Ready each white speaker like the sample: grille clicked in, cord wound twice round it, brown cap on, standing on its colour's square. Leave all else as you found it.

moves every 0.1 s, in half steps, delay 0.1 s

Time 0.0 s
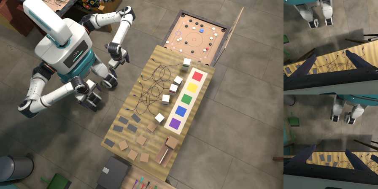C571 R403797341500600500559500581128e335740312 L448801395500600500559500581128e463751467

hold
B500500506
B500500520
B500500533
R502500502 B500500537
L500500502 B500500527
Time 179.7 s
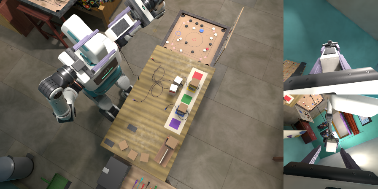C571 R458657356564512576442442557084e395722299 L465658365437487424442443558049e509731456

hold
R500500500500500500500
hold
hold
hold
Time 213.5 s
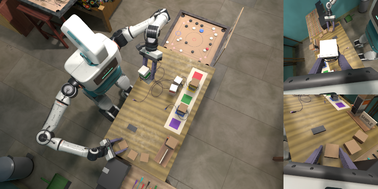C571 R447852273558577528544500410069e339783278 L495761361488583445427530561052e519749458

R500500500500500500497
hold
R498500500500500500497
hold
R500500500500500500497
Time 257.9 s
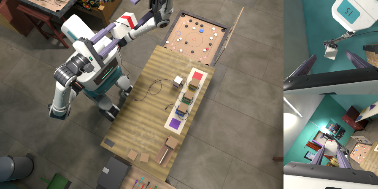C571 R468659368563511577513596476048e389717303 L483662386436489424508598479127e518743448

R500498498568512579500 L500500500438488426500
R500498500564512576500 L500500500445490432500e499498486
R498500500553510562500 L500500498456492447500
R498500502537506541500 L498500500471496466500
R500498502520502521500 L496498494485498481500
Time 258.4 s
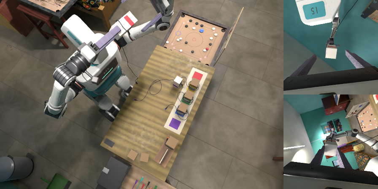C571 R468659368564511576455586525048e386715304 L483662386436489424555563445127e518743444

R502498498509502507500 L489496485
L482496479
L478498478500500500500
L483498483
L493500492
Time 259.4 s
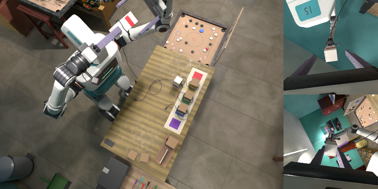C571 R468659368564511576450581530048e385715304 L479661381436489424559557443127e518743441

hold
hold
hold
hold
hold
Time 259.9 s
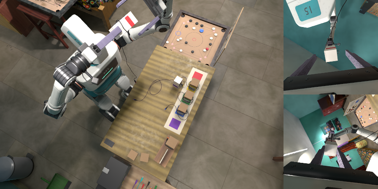C571 R468659368564511576450581530048e385715304 L479661381436489424559557443127e518743441

L500500500500500500460
L500500500500500500460
L500500500500500500460
hold
L498500500500500500460
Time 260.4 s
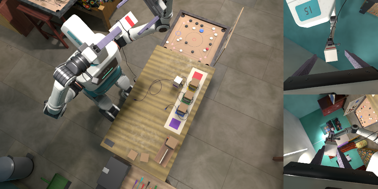C571 R468659368564511576450581530048e385715304 L479661381436489424559557443110e518743441

L498500500500500500460
L500500500500500500460
L500500500500500500460
L500500500500500500460
L500498502500500500460
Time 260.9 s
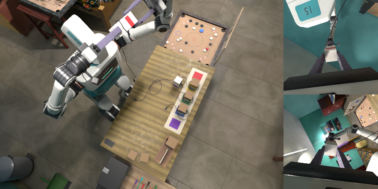C571 R468659368564511576450581530048e385715304 L479661381436489424559557443049e518743441

R500500500 L498498502500500500490
R500500500500500500500 L498498502500500500490
L500500500500500500490
L500500500
hold
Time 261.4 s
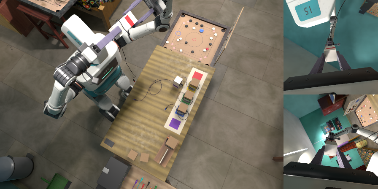C571 R468659368564511576450581530048e385715304 L479661381436490424559557443049e518743441

hold
hold
hold
hold
R500500500500500500535
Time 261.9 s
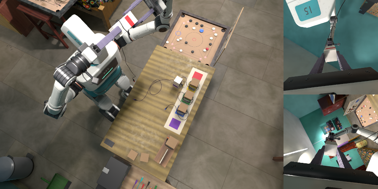C571 R468659368564511576450581530048e385715304 L479661381436490424559557443049e518743441

hold
hold
hold
hold
hold
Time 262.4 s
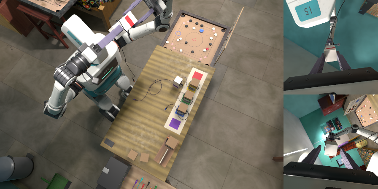C571 R468659368564511576450581530083e385715304 L479661381436490424559557443049e518742441

R500498500500500500540 L500496500
R500496500502500498540 L500494500500500500500
R498494500502500498522 L500490500502500498500
R498490500504500496500 L500484500504500498500
R498488500506500496500 L500482500504500498500
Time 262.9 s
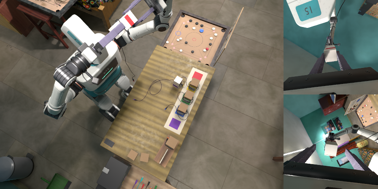C571 R468658368564509576451582531126e385715304 L479660381436492424560557444049e517740440

R500490498506500496500 L500482500504500498500
R500492500501500492500 L500486500506500502500
R500494500491500485500 L500492500511500511500
R500498502476498472500 L500498500522500528500
R502500502458496453500 L500500500540502551500
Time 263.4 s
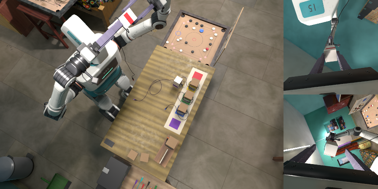C571 R467656368564504577464589526126e386716302 L479657381436496423554569451049e513734440

R502502500445496434500 L502498500555504568500
R500500498436496422500 L502498500564506578500
R498498498432496419500 L498498500568506581500
R500500502430496417500 L498498502568504583500e498496524
R500502502430496417500 L500498502568504583500
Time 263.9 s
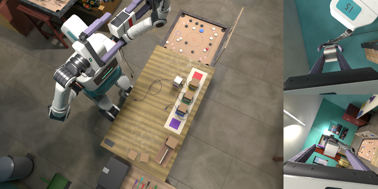C571 R468656368564504577525593474126e389718301 L479657381435496424496600498049e512733442

R500500502430496417500 L502500500568504585500
R500500498430496417500e512504497 L500498500570504585500
R500500498430494417500 L500498500570506583500
R498500502430494417500 L500498500570506583500
R502500500430496417500 L500500500570504585500
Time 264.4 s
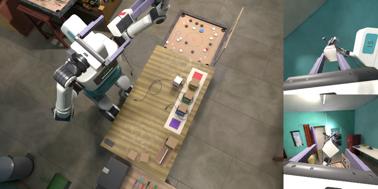C571 R468656368564504577576516436126e394720301 L479657381435496424432549555049e511732448

R500500500430496417500 L500498502568504585500
R498500502430496417500 L498498502568504583500e494494523
R498500502428494417500 L500498500570504583500
R500500500428494417500 L500498500570504585500
R502500500430496417500 L502500500570504585500
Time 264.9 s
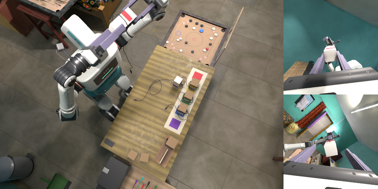C571 R467656368564505577550422463126e399722301 L479657381436496423435449557049e510731453

R500500500430496417500 L500498500570506583500
R498500500430494417500 L500498500568506583500
R500500500430494417500 L498498500570504583500
R502500500432496419500 L502500500568504583500e490492523
R500500500436496422500 L500498500564504578500
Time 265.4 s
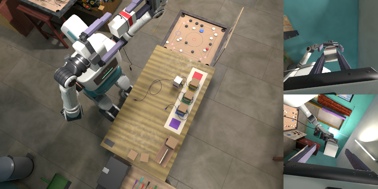C571 R468656368564504577475407526126e403724302 L479657381436496424503400503049e508729456

R498500500445496434500 L500498500555504566500
R500500500461498455500 L500500500539502545500
R500500500476500474500 L500500500522502526500
L500498502509500511500
R498500500498500498500 L500498500502500504500
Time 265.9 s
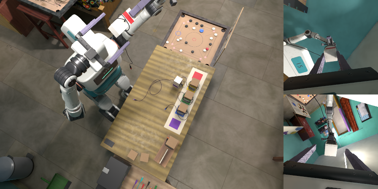C571 R468656368564504577439443554126e406725303 L479657381436496424546418466049e506728459

R500500500
hold
hold
hold
hold
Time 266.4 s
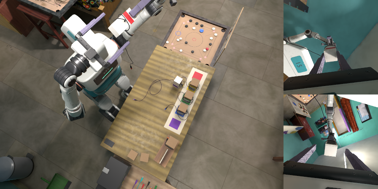C571 R468656368564504577439443555126e406725303 L479657381436496424546418465049e506728459

hold
hold
hold
R500500500500500500460
R500500500500500500460
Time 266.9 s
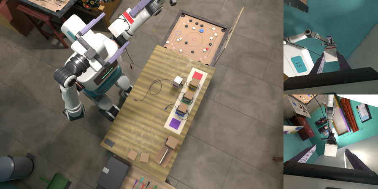C571 R468656368564504577439443555126e406725303 L479657381436496424546418466049e506728459

R500500500500500500460
R500500500500500500460
R500500500500500500460
R500500500500500500460
R500500500500500500460
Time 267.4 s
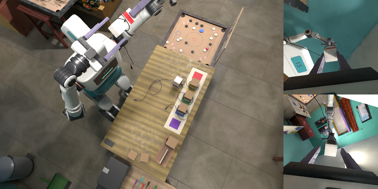C571 R468656368564504577439443555069e406725303 L479657381436496424546418466049e506728459

R498500500500500500460
R498500500500500500460
R500500500500500500490
R500500500500500500490
R500500500500500500490
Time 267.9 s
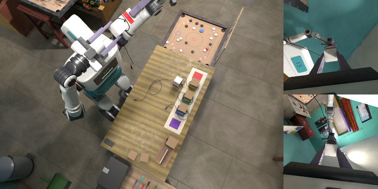C571 R468656368564504576439443555048e406725303 L479657381436496424546418465049e506728459

hold
hold
hold
hold
L500500500500500500535
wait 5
L500500500
hold
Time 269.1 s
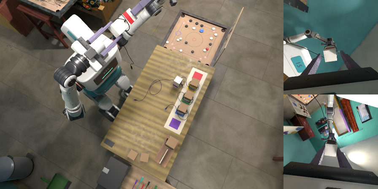C571 R468656368564505576439443555048e405725303 L479657381436496424546418466084e506728459

L500500500500500500540
R500496500502500498500 L500498500500500500540
R500496500504500496500 L498496500502500498522
R498496500506500496500 L498496500504500496500
R498496498506500496500 L500494498506500496500
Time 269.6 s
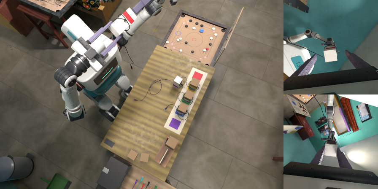C571 R468656368564503576438443554048e406725302 L479656381436498424545418465124e505727458

R500498498506500496500 L500494500506500498500
R500498500508498497500 L498496500502500496500
R500498502511498507500 L500496500493500486500
R500498502520500521500 L500498500480500475500
R500498500535500542500 L498500500463500455500
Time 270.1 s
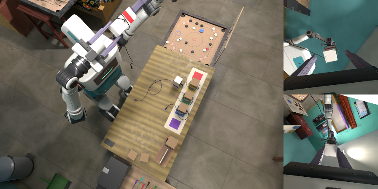C571 R468656368564498577440437549048e406728300 L479655381436502424538414466127e502723454

R500498500550498558500 L500500502447502438500
R500498500561498570500 L500500500436502426500
R500498498566498575500e479494491 L502500498430502421500
R498498500568498579500 L500500500430502417500
R498500500568498579500 L498500500430502417500
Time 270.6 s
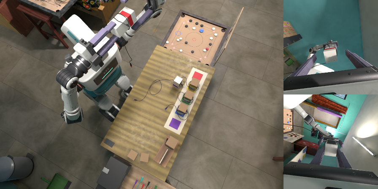C571 R468655368564499577493400504048e403726299 L479655381436502423475405519127e504724452

R500498500568500579500 L500500500430502417500
R502498500568500579500 L500500500432502419500e502502494
R500498500570498579500 L500500500434502423500
R498498500570498579500 L500500500443502432500
R498500500568498579500 L500500500460502453500
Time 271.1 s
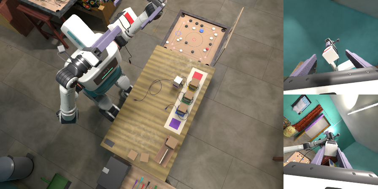C571 R468655368564498577561440448048e398725298 L479655381436502423425475562127e506725450

R500498498568498579500 L498498502476500472500
R500498500568498579500 L498500500487500487500
R500498500568500579500 L500500500
R500500500568500579500
R498498500570498579500
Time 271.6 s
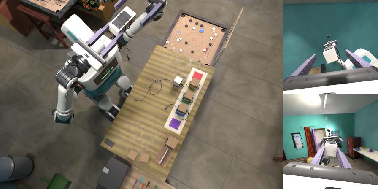C571 R468655368564499577572535440048e394722298 L479655381436501423423500564127e506726448

R500500500570498579500
R500498500568498579500e474488504
R500498500568498579500
R500498500568500579500
R500500500568500579500
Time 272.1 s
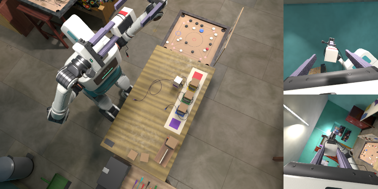C571 R468655368564498577518598488048e388720299 L479655381436501423423500564127e506726448

R498500500568498579500
R498498500568498579500
R500498500568498579500
R500498500568498579500
R500498500568498577500
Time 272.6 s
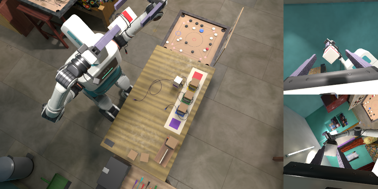C571 R468656368564498577447571546048e382717300 L479655381436501423423500564127e506726448

R500498500563498572500
R500500500553498564500
R500500500537498545500
R500498500524500526500
R500498500513500511500
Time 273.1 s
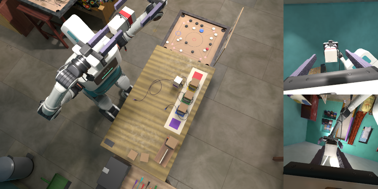C571 R468656368564499577423504564048e379714303 L479655381436501423423500564127e506726448

hold
hold
hold
hold
hold
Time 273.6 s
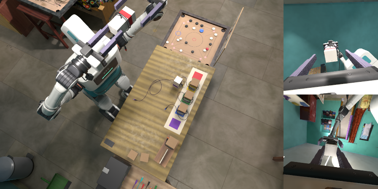C571 R468655368564498577423500564048e378714303 L479655381436501423423500564127e506726448

hold
L498500498498500502500
L491502491492500507500
L487502483485500513500
L482504477479500518500
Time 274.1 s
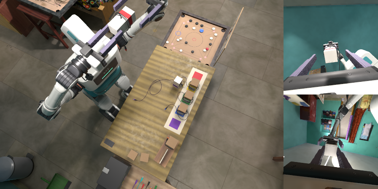C571 R468655368564498577423500564048e378714303 L478655379436496423423500564127e508728449

L478504476475500520500
L476504476474500522500
L476504476474500522500
L476504476476500522500
L478504478475502520500
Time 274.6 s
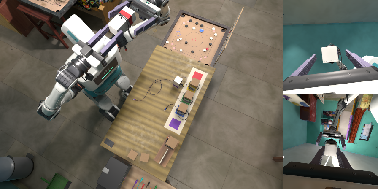C571 R468655368564498577423500564048e378714303 L472656372440466427423500564127e518745455

L485502485481502513500
L491502491489500509500
L494500496
L498500498498500502500
hold
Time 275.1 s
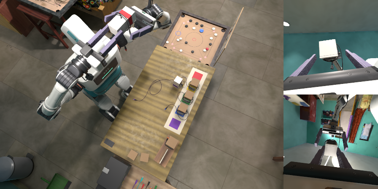C571 R468655368564498577423500564048e378714303 L469657369444452433423500564127e521752453

L500500500500500500460
L500500500500500500460
L500500500500500500460
L500500500500500500460
L500500500500500500460
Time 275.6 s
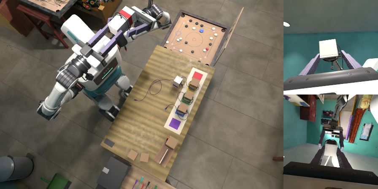C571 R468655368564498577423500564048e378714303 L469657369444451433423500564087e521753453

L500500500500500500460
L500500500500500500460
L500500500500500500460
hold
L500500500500500500460
L498500500500500500490
L498500500500500500490
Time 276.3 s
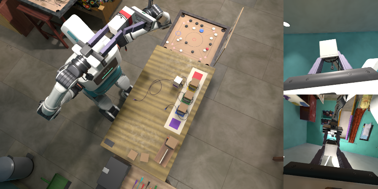C571 R468655368564498577423500564048e378714303 L469657369444451433423500564053e521753453

L498500500500500498490
L500500500500500498490
L500500500500500500490
L500500500500500500490
L498500500500500500490
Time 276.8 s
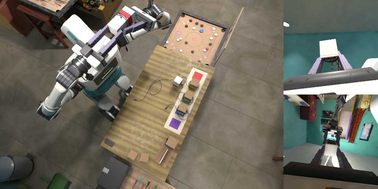C571 R468655368564498577423500564048e378715303 L469657369444451433423500564052e521753453

L498500500500500500490
L498500500502500500490
L500500500502500498490
hold
L500502500500500500500
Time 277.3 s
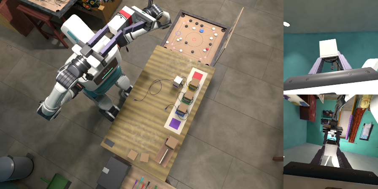C571 R468655368564498577423500564048e378715302 L469657369444452433423500564052e521753453

hold
hold
L498500500
hold
R500498498500500500532
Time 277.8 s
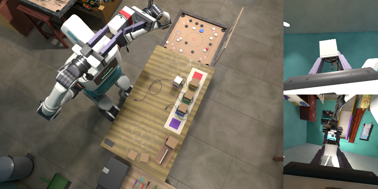C571 R468655368564498577423500564048e378715303 L469657369444451433423500564052e521753453

hold
hold
hold
hold
R500502502
